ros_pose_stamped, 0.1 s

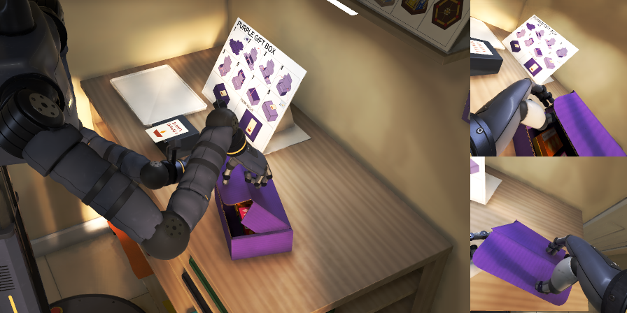R 514 -75 186, -23 11 -97, 97 1 -23, 68, tips 15 4 124, 23 87 126, 6 87 125, -10 40 66, -21 39 59. L 507 68 123, 92 -22 -31, -23 -97 0, 17, tips 16 -31 124, 24 -63 125, 6 -63 125, -10 -41 59, -22 -40 54. Base. Camera 264 -1205 1178, 16 77 -62, 98 -20 0
right_pose: {position: {x: 0.5138, y: -0.0749, z: 0.1856}, orientation: {x: -0.702, y: -0.701, z: 0.043, w: 0.119}}
right_gripper: {position: 0.0684}
right_thumb: {thumb_x: 0.0152, thumb_y: 0.0038, thumb_z: 0.1243}
right_index: {index_x: 0.0235, index_y: 0.0870, index_z: 0.1256}
right_middle: {middle_x: 0.0064, middle_y: 0.0874, middle_z: 0.1254}
right_ring: {ring_x: -0.0097, ring_y: 0.0402, ring_z: 0.0662}
right_little: {little_x: -0.0215, little_y: 0.0394, little_z: 0.0595}
left_pose: {position: {x: 0.5072, y: 0.0678, z: 0.1233}, orientation: {x: 0.804, y: -0.094, z: 0.583, w: 0.069}}
left_gripper: {position: 0.0175}
left_thumb: {thumb_x: 0.0156, thumb_y: -0.0307, thumb_z: 0.1244}
left_index: {index_x: 0.0239, index_y: -0.0629, index_z: 0.1255}
left_middle: {middle_x: 0.0062, middle_y: -0.0634, middle_z: 0.1251}
left_ring: {ring_x: -0.0098, ring_y: -0.0414, ring_z: 0.0594}
left_little: {little_x: -0.0219, little_y: -0.0403, little_z: 0.0541}
base: {forward: 0.0000, left: 0.0000, turn_left: 0.000}

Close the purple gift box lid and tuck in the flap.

right_pose: {position: {x: 0.5135, y: -0.0748, z: 0.1855}, orientation: {x: -0.702, y: -0.701, z: 0.043, w: 0.119}}
right_gripper: {position: 0.0678}
right_thumb: {thumb_x: 0.0152, thumb_y: 0.0058, thumb_z: 0.1243}
right_index: {index_x: 0.0236, index_y: 0.0870, index_z: 0.1256}
right_middle: {middle_x: 0.0063, middle_y: 0.0872, middle_z: 0.1250}
right_ring: {ring_x: -0.0097, ring_y: 0.0402, ring_z: 0.0663}
right_little: {little_x: -0.0213, little_y: 0.0397, little_z: 0.0594}
left_pose: {position: {x: 0.5056, y: 0.0691, z: 0.1242}, orientation: {x: 0.804, y: -0.093, z: 0.583, w: 0.069}}
left_gripper: {position: 0.0211}
left_thumb: {thumb_x: 0.0146, thumb_y: -0.0277, thumb_z: 0.1244}
left_index: {index_x: 0.0239, index_y: -0.0659, index_z: 0.1255}
left_middle: {middle_x: 0.0061, middle_y: -0.0664, middle_z: 0.1251}
left_ring: {ring_x: -0.0098, ring_y: -0.0412, ring_z: 0.0609}
left_little: {little_x: -0.0209, little_y: -0.0383, little_z: 0.0571}
